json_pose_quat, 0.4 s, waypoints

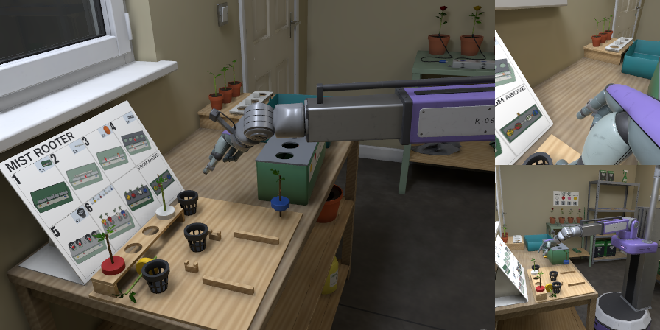R 836 132 138, 59 21 -78, 31 -95 -2, 38, tips 15 9 122, 15 86 123, 6 36 87, -8 31 78, -18 32 70. Camera 338 1007 616, 37 -82 -44, -92 -39 -5
{"arm": {"position": [0.836, 0.132, 0.138], "rotation": [0.061, -0.932, -0.145, -0.327], "gripper": 0.038, "thumb": [0.015, 0.009, 0.122], "index": [0.015, 0.086, 0.123], "middle": [0.006, 0.036, 0.087], "ring": [-0.008, 0.031, 0.078], "little": [-0.018, 0.032, 0.070]}}

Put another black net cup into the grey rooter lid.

{"arm": {"position": [0.865, 0.174, 0.104], "rotation": [0.072, -0.928, -0.170, -0.324], "ring": [-0.008, 0.031, 0.077]}}
